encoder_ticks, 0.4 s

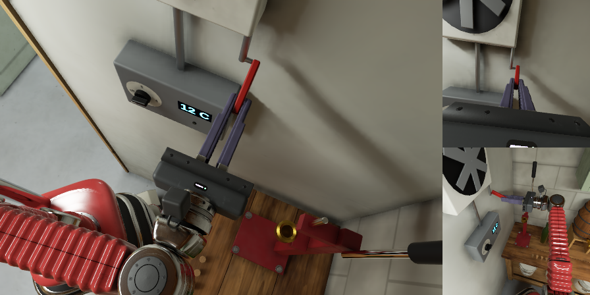R joints 37 -4 78 86 83 -73, 521 -39 1559, 70 71 -4, 71 -70 0, 12. Camera 374 -224 1961, 22 30 -93, 92 -38 10
2469,2003,2932,3024,2995,1215,12

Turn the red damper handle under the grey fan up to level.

2481,2034,2845,3044,3012,1274,0
